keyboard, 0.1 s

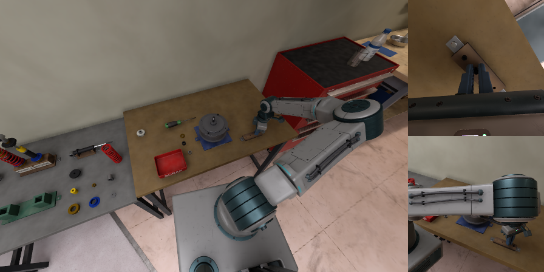R 312 765 554, -1 100 0, -22 0 -97, 8. Base. Head -12 55. Camera 797, 0 82 57, 100 0 0

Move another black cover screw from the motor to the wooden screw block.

> f1 x8
